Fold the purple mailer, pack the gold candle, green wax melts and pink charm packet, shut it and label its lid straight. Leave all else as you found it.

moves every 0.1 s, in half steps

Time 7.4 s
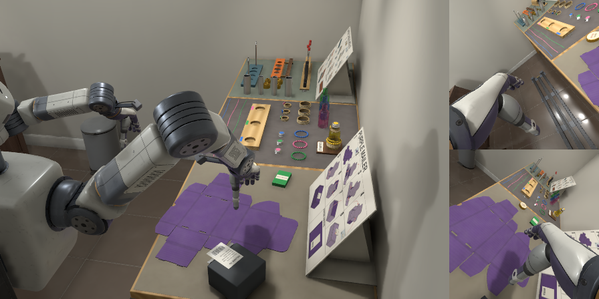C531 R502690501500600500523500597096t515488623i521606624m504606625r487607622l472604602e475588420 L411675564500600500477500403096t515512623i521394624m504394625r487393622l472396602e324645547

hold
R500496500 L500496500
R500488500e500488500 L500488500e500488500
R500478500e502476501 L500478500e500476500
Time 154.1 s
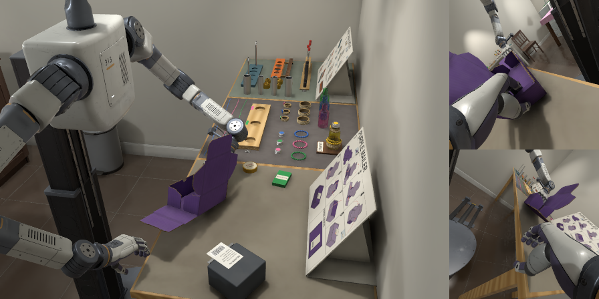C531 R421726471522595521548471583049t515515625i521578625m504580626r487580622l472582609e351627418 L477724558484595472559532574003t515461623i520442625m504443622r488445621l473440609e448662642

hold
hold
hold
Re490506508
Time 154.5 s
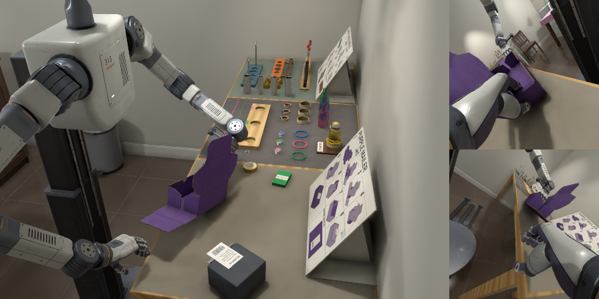C531 R421726471522595521548471583050t515514625i521579625m504580626r487580622l472582609e352627418 L477724558484595472559532574003t515461623i520442625m504443622r488445621l473440609e448662642

Re474516521
Re463524533
Re458528542
Re456532548
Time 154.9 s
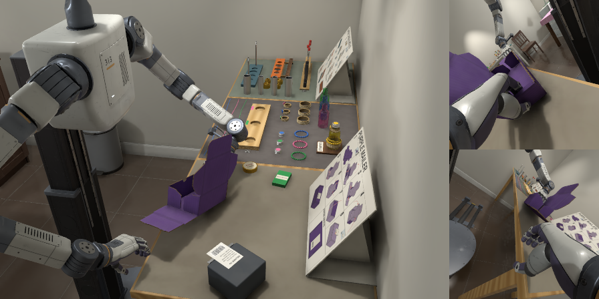C531 R421726471522595521548471583050t515514625i521579625m504580626r487580622l472582609e345632424 L477724558484595472559532574003t515461623i520442625m504443622r488445621l473440609e448662642

Re457534553
R502500501e459538562
R502500501e462542568
Re466548576
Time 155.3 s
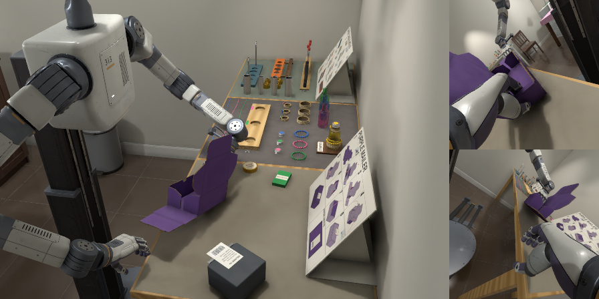C531 R421726471522595521548471583050t515514625i521579625m504580626r487580622l472582609e336640437 L477724558484595472559532574003t515461623i520442625m504443622r488445621l473440609e448662642

Re472550582
Re480544573 Li500518492
hold
hold
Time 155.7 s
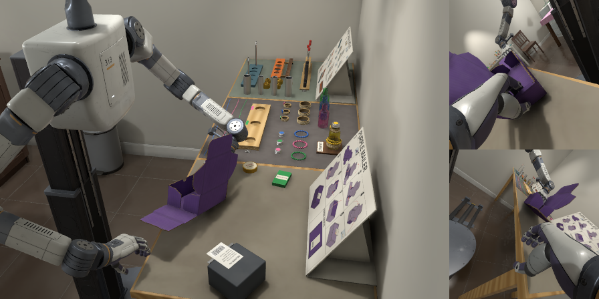C531 R421726471522595521548471583050t515514625i521579625m504580626r487580622l472582609e332648451 L477724558484595472559532574003t516461623i522442625m504443622r488445621l473440609e448662642

hold
hold
hold
R509490511509498494500
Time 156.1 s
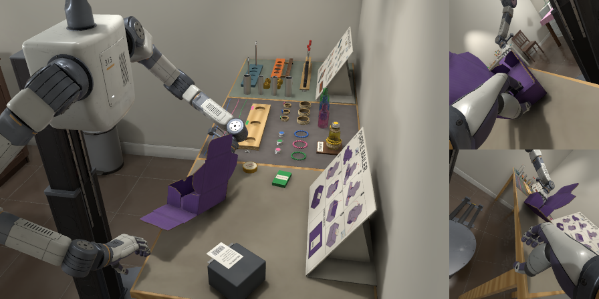C531 R421726472522595522547470583050t515514625i521579625m504580626r487580622l472582609e332648450 L477724558484595472559532574003t516461623i522442625m504443622r488445621l473440609e448662642

R521480523517498489500
R524476528519496489500
R524476528519496489500
R523474530521498487500
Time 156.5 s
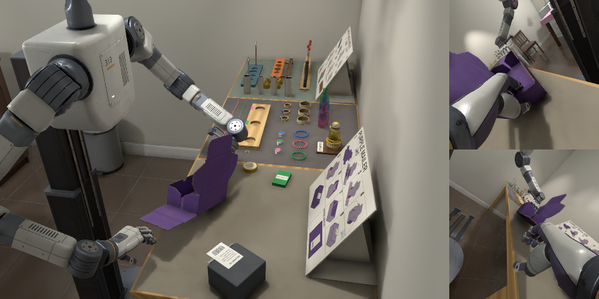C531 R427720478530589535542455579050t515514625i521579625m504580626r487580622l472582609e334652452 L477724558484595472558532574003t516461623i522442625m504443622r488445621l473440609e448662642

R521476530521498487500 L498506499503500499500
R513486523516498491500 L494506494513498494500
R510494514511498495500 L490504486522498488500
R507498512 L489504483524498485500
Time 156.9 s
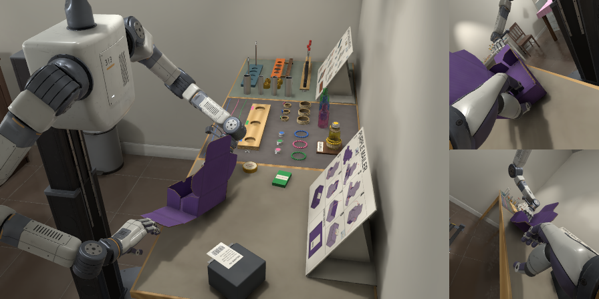C531 R429717482534583544538445574050t515514625i521579625m504579626r487580622l472582609e336655455 L476724557488597480559523577003t516461624i522442625m504444622r488445620l473440609e449661642

R508500513 L488508485526498486500
R512498518 L490508486526500486500
R514496522 L492510487524500485500
R515490524500500500500 L492512490523500487500
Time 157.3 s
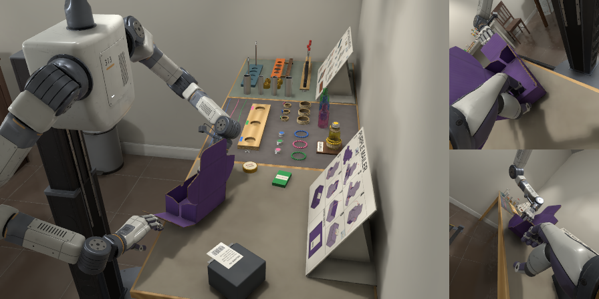C531 R432716487535583545538444574049t515514625i521579625m504579626r487580622l472582609e337656456 L475724556501600500560500580003t516463624i522444624m504445621r488446620l473440609e451661641

R515484524 L494514494522500488500t499474488
R513480523 L496516495518500491500
R514478522 L497516498514500493500
R510486514m501501499 L498516499
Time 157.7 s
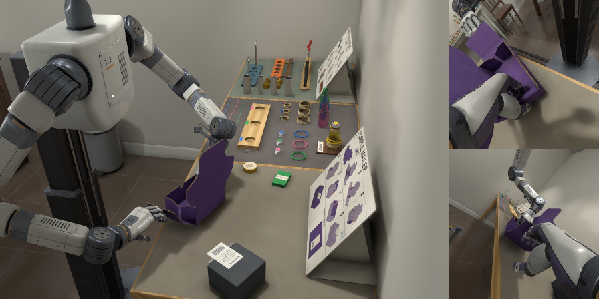C531 R435712491535582545538444574049t515514625i521579625m504579625r487580622l472582609e337657456 L475724555507599511559487579004t516464624i522445623m504446620r488448619l473440609e453661639

hold
R502500501 Lt504468484i498511495m500502501r500499501
Rm500501500
hold
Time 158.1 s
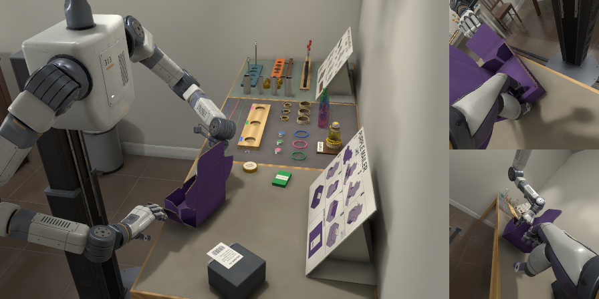C531 R435712492535582545538444574050t515514625i521579625m505579625r487580622l472582609e337657456 L475724555507599511560486579004t516463623i520443624m504445622r488446620l473440609e454661638

hold
hold
Rm499501501
hold
